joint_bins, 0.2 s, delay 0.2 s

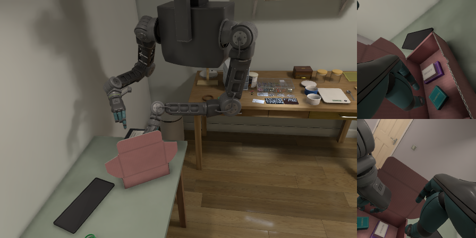R joints -30 25 10 131 66 -54 -46, 378 -211 252, 28 29 -92, 64 65 40, 34, tips 15 13 124, 15 80 125, 6 43 74, -10 41 66. L joints 3 -1 -61 92 -35 -76 32, 363 -87 108, 14 33 -93, -91 41 1, 8, tips 15 -31 125, 15 -63 126, 6 -44 74, -10 -40 66. Torso joints 604. Base. Camera 1095 532 925, -71 -43 -55, -47 88 -7

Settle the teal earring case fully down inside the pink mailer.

128 128 128 128 128 128 128 90 128 128 128 128 128 128 128 128 128 128 128 128 129 129 130 118 128 137 132 20 128 128 128 128 128 128 128 128 128 128 128 128 128 128 128 128
